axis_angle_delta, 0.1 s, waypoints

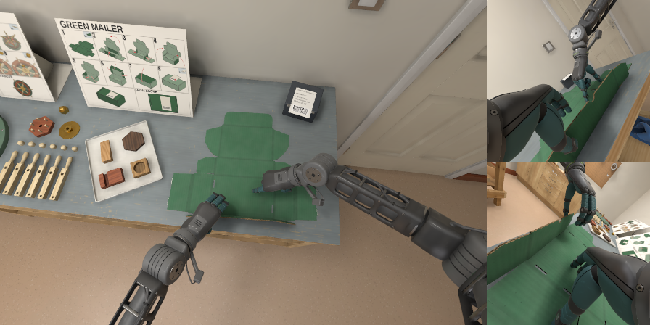R 424 -95 832, 6 1 -100, -1 100 1, 68, tips 14 -14 122, 17 106 124, 5 33 83, -9 30 78. L 339 78 883, 35 -19 -92, -75 53 -40, 51, tips 9 -15 124, 21 -80 125, 4 -80 125, -12 -81 122. Base. Head 0 69. Camera 217 0 1617, 36 0 -93, 0 -100 0

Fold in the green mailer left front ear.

right position: -0.8 -0.4 -1.2; rotation: -0.84 -0.22 0.50 0.5; gripper: 5.2; thumb: 0.3 0.3 0.1; index: 0.3 -0.2 0.1; middle: 0.0 0.0 0.0; ring: 0.0 0.0 0.0
left position: -0.4 3.5 -2.6; rotation: 0.74 0.62 -0.26 13.7; gripper: 5.2; thumb: 0.5 0.1 0.0; index: 0.0 0.0 0.0; middle: 0.0 0.0 0.0; ring: 0.0 0.0 0.0
base: 0.0 -0.1 0.0
head: 0.2 0.0
